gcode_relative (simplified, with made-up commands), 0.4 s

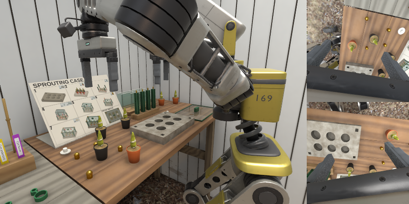R 277 44 1076, 0 0 -100, 0 100 0, 110. L 384 296 1088, 0 0 -100, 93 -36 0, 110. Base. Camera 93 696 1156, 31 -92 -25, -95 -32 -2

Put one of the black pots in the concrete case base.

T2 G91 G1 X9.1 Y-8.9 Z-19.3 A0.0 B0.0 C0.5 S75.1
